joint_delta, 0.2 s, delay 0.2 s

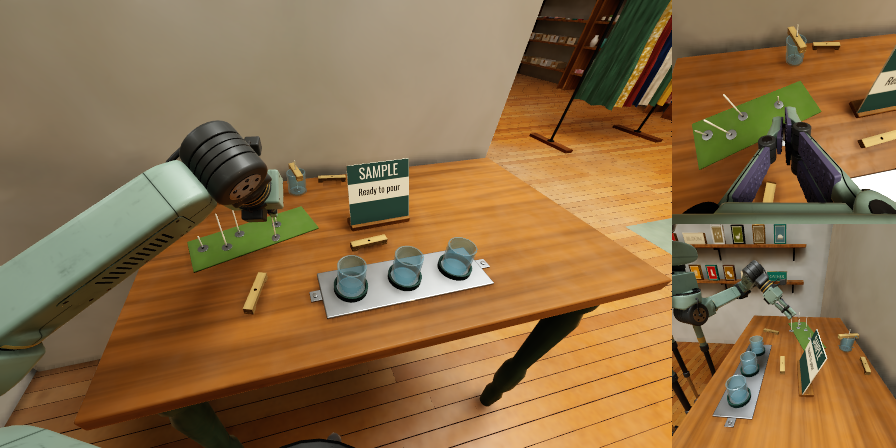R joints -75 94 58 131 101 83 -51, 705 43 975, 69 -7 -72, -11 -99 0, 1. Torso joints 549. Base. Camera 240 -14 1290, 77 -13 -63, -17 -99 0

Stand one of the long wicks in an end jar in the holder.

R499466436521384479642499 B500500500
